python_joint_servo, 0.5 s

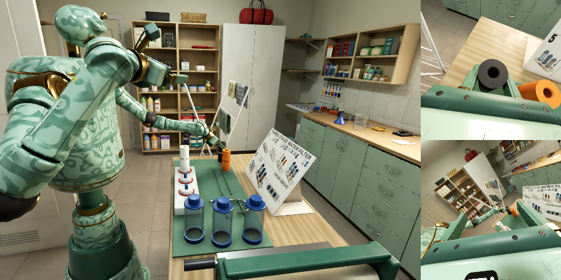R joints 16 61 26 130 -76 68 -18, 358 -246 588, 45 89 -7, 82 -44 -36, 110. L joints 37 27 -30 61 25 -47 -135, 655 377 111, 74 16 -65, 19 -98 -3, 48. Torso joints 466. Base. Camera 397 -893 608, 13 94 -33, 99 -13 2
right.servo_j([0.275, 1.066, 0.457, 2.261, -1.319, 1.179, -0.313])
right.gripper.move(0.110)
left.servo_j([0.645, 0.479, -0.525, 1.062, 0.428, -0.820, -2.357])
left.gripper.move(0.048)
torso.move(0.466)
base.move(0.000, 0.000, 0.000)

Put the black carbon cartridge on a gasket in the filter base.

right.servo_j([0.274, 1.065, 0.458, 2.261, -1.320, 1.180, -0.314])
left.servo_j([0.499, 0.512, -0.442, 1.596, 0.497, -1.285, -2.152])
left.gripper.move(0.039)
